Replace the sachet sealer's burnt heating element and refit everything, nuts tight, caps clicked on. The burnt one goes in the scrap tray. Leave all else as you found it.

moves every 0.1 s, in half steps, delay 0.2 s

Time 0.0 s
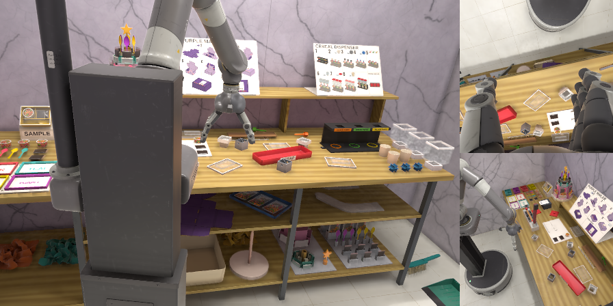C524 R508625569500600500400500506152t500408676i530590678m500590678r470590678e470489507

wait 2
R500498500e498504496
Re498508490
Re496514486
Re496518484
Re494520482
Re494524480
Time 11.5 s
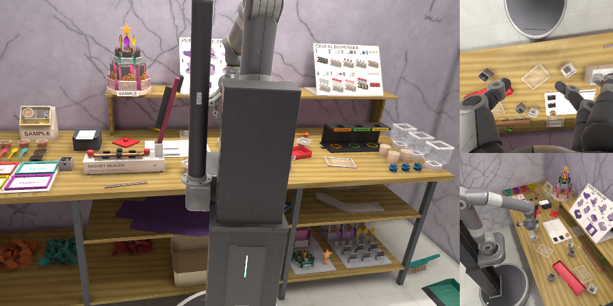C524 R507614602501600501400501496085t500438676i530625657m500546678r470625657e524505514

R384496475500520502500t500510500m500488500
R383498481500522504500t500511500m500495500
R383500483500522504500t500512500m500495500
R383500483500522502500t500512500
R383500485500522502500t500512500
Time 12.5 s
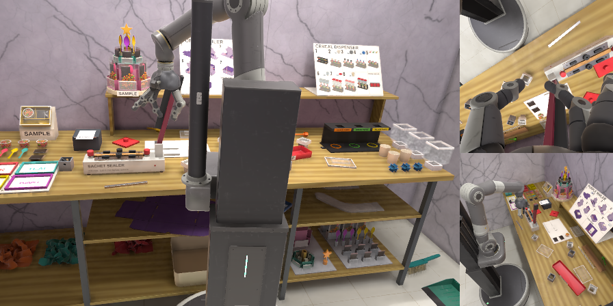C524 R443613590500600502407500537035t500466675i530623658m500524677r470623658e514506528

R383500485500522502500t500502500i500501500r500501500
R383500485500522504500m500505501
R385502483502522504500
R385502483502522502500
R385506487502524502500
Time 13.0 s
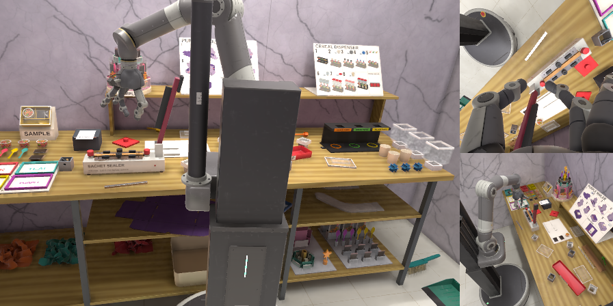C524 R407613585500600502418499558036t500469675i530624657m500528678r470624657e494514546

R386514494502526504500
R395534505502526504500
R407556518502528504500r500501499
R428580534502528504500
R449594547502526504500i500501499
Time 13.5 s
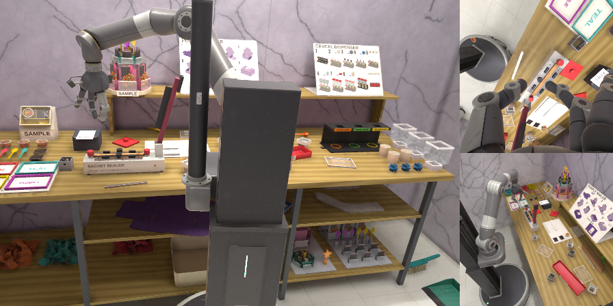C524 R379618583500600503434498575036t500469675i530624658m500528678r470624658e474525553

R464598552502524504500
R472598555502522504500
R476592550502520504500
R479580544502518504500
R486558533502512502500
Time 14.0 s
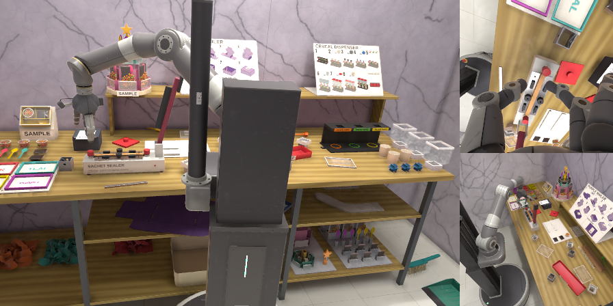C524 R366644596499600504454496589036t500469675i530624658m500528678r470623658e457544561

R493536523502508502500
R499514512
R502502504
hold
hold
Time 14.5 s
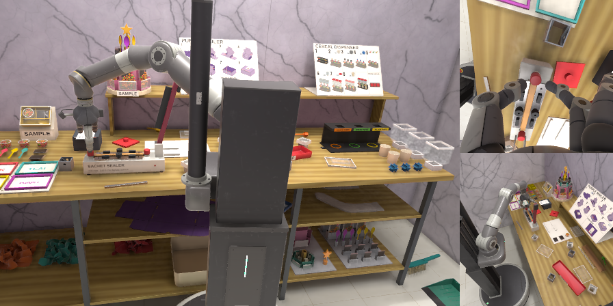C524 R363655602498600505462495592036t500469675i530623658m500528678r470623658e452554564

hold
R502512502
R502526502
R500530500
R500526500
R500514498
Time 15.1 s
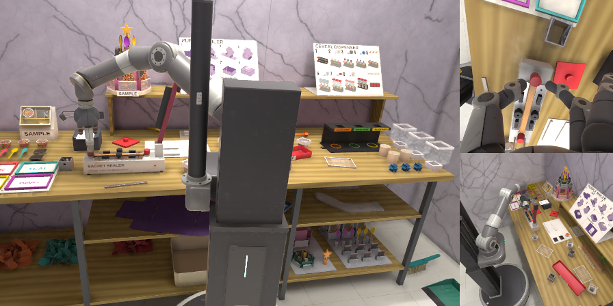C524 R364658602498600505462495592036t500469675i530623658m500528678r470623658e451555565

hold
R500500500
hold
Rt500503500m500496500
Rt500504500m500495500
Rt500504500m500495500
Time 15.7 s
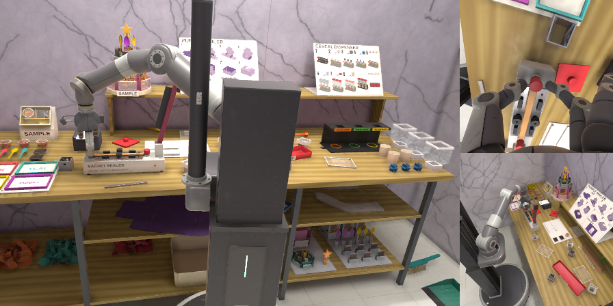C524 R363662602498600505462495592036t500469675i530623658m500528678r470623658e451557565

Rt500504500m500495500
Rt500504500m500495500
Rt500504500m500495500
Rt500504499i500501499m500492497r500501499
Rt500515494i500498502m500475489r500498502
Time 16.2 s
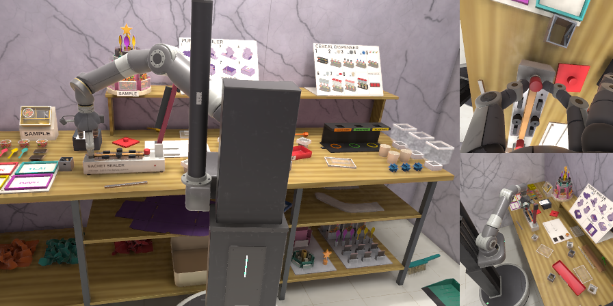C524 R363662602498600505462495592024t500474675i530623658m500522678r470623658e451557565

Rt500526488i500494505m500460478r500494505
Rt500530486i500491507m500456474r500491507
Ri500491507m500456474r500491507
Ri500494504r500494504
Ri500498502r500498502
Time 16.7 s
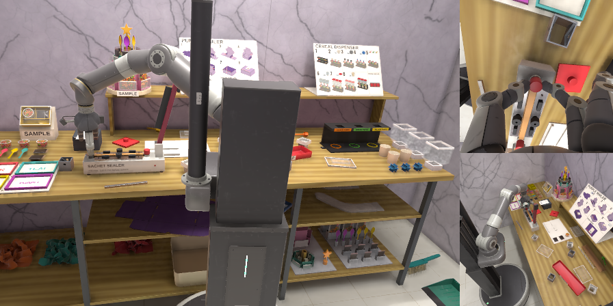C524 R363662602498600505462495592019t500477675i530613667m500519677r470613667e450557565

hold
hold
Ri500499501r500499501
Ri500497502r500497502
R500494500
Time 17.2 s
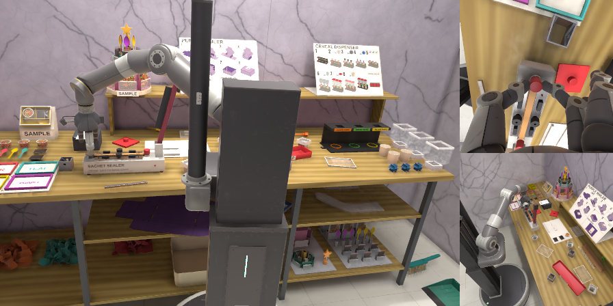C524 R363662602498600505462495592019t500477675i530609670m500519677r470609670e451557565

Ri500499500r500499500
hold
R502500498i500498501r500498501
Ri500495503r500495503
R502498502
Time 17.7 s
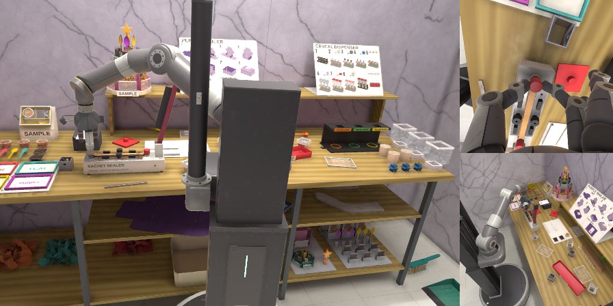C524 R363662602498600505462495592019t500477675i530605671m500519677r470605671e451557565

R500496502
R500494500
R500492500
R500492500
R500494500
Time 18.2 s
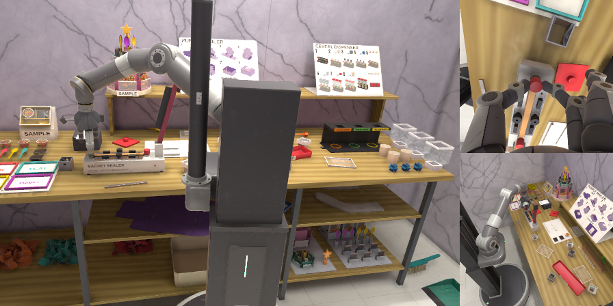C524 R363660602498600505462495592019t500477675i530601674m500519677r470601674e451556565

hold
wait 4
R500502500
hold
hold
hold
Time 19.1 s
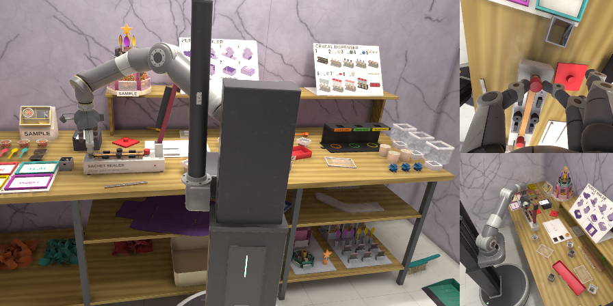C524 R363660602498600505462495592019t500477675i530601674m500519677r470601674e451556565

R502488498
R502472498
R500450498500498500500
R500434496500492500500
R504434484500470498500
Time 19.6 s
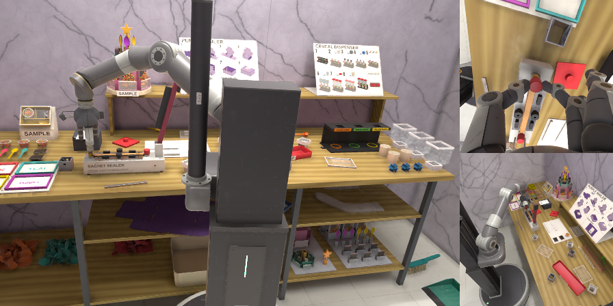C524 R364656602498600505462495592019t500477675i530601674m500519677r470601674e452555564

R509448471498448498500
R510496463498434498500
R511544459498426498500
R509574457498422498500
R509582457498422500500
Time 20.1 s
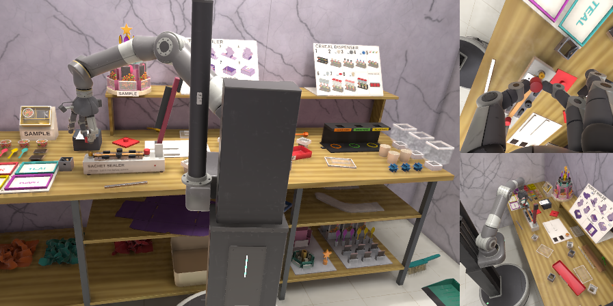C524 R365646595497600503426496567019t500477675i530601674m500519677r470601674e456547563

R513584457500424502500
R513582459500426502500
R508580465500438502500
R507576475500452500500
R504558484500474500500
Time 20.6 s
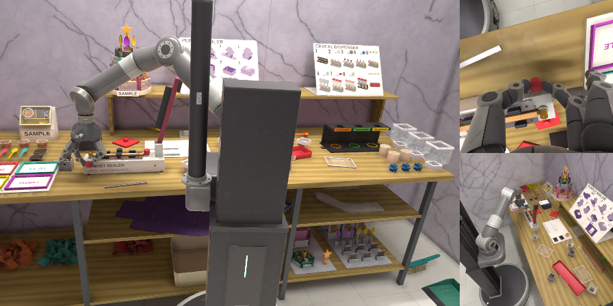C524 R368669583496600500400496500019t500477675i530601674m500519677r470601674e456551568

R501538494
R500518500
hold
hold
hold
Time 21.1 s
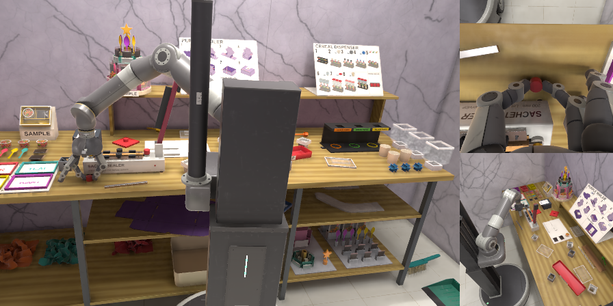C524 R368681580496600499401496484019t500477675i530601674m500519677r470601674e453558570

hold
Rt500522491m500465483
Rt500508498m500487496
Rt500499500m500501500
Rt500498500m500502500
Rt500497499m500502499
Rt500496499m500503499
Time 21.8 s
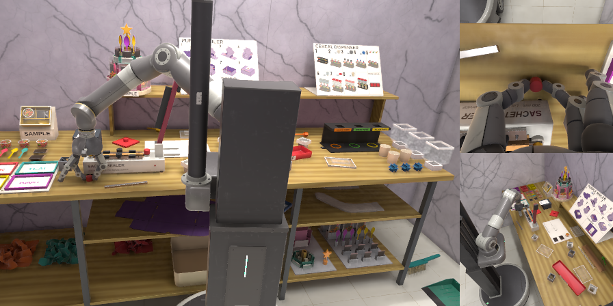C524 R368681580496600499401496484021t500476675i530601674m500521678r470601674e453558570

Rt500494500i500512493m500507500r500512493
Rt500495501i500514491m500506501r500514491
R502498500t500498501
R502488500i500512490r500512490
R500474500i500513490r500513490
